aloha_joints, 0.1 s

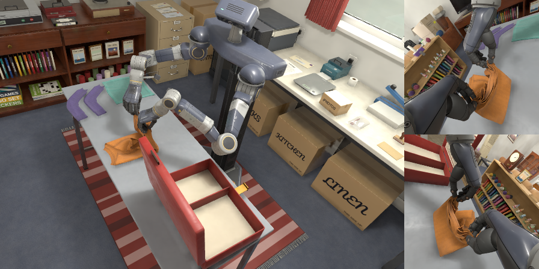R joints 36 69 -67 94 68 -79 9, 517 -78 175, -8 2 -100, 74 67 -4, 0, tips 16 43 122, 21 59 125, 4 57 125, -12 52 122, -27 54 110. L joints 29 65 -60 93 61 -83 9, 521 51 176, -8 -2 -100, -74 67 4, 0, tips 16 -43 121, 20 -58 125, 4 -55 123, -13 -53 122, -28 -56 110. Torso joints 509. Base. Camera 998 962 1120, -49 -54 -68, -81 57 13
[0.502, 1.131, -1.047, 1.617, 1.067, -1.455, 0.163, 0.00, 0.016, -0.043, 0.121, 0.020, -0.058, 0.125, 0.004, -0.055, 0.123, -0.013, -0.053, 0.122, -0.028, -0.056, 0.110, 0.634, 1.210, -1.164, 1.648, 1.188, -1.371, 0.153, 0.00, 0.016, 0.043, 0.122, 0.021, 0.059, 0.125, 0.004, 0.057, 0.125, -0.012, 0.052, 0.122, -0.027, 0.054, 0.110, 0.509, 0.000, 0.000, 0.000]

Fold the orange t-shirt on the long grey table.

[0.457, 1.132, -1.042, 1.480, 1.066, -1.399, 0.080, 0.00, 0.017, -0.053, 0.117, 0.020, -0.050, 0.122, 0.004, -0.054, 0.123, -0.013, -0.053, 0.122, -0.028, -0.056, 0.110, 0.582, 1.207, -1.162, 1.505, 1.193, -1.329, 0.067, 0.00, 0.017, 0.054, 0.118, 0.020, 0.048, 0.121, 0.005, 0.052, 0.123, -0.012, 0.052, 0.122, -0.027, 0.054, 0.110, 0.510, 0.000, 0.000, 0.000]
